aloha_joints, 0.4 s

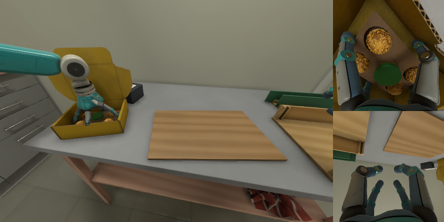R joints 33 78 -47 120 58 -32 -22, 489 -288 189, 63 44 -64, -4 84 54, 38, tips 0 -26 123, 25 0 123, 0 26 123, -26 0 123. L joints 37 65 -56 94 71 -73 59, 418 405 16, -1 0 -100, -91 -42 1, 122, tips 0 68 123, 87 0 115, 0 -67 123, -87 0 115. Torso joints 510. Base. Head 17 35. Camera 160 26 320, 78 24 -58, 30 -96 0
[0.639, 1.132, -0.981, 1.638, 1.232, -1.269, 1.038, 0.97, 0.000, 0.068, 0.123, 0.087, 0.000, 0.115, 0.000, -0.067, 0.123, -0.087, 0.000, 0.115, 0.581, 1.366, -0.824, 2.086, 1.010, -0.556, -0.385, 0.30, 0.000, -0.026, 0.123, 0.025, 0.000, 0.123, 0.000, 0.026, 0.123, -0.026, 0.000, 0.123, 0.510, 0.000, 0.000, 0.000, 0.300, 0.619]

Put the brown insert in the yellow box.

[0.650, 1.159, -0.965, 1.674, 1.253, -1.295, 1.048, 0.91, 0.000, 0.065, 0.124, 0.087, 0.000, 0.115, 0.000, -0.064, 0.123, -0.083, 0.000, 0.118, 0.581, 1.367, -0.824, 2.086, 1.010, -0.556, -0.385, 0.30, 0.000, -0.026, 0.123, 0.025, 0.000, 0.122, 0.000, 0.025, 0.124, -0.026, 0.000, 0.123, 0.510, 0.000, 0.000, 0.000, 0.299, 0.619]
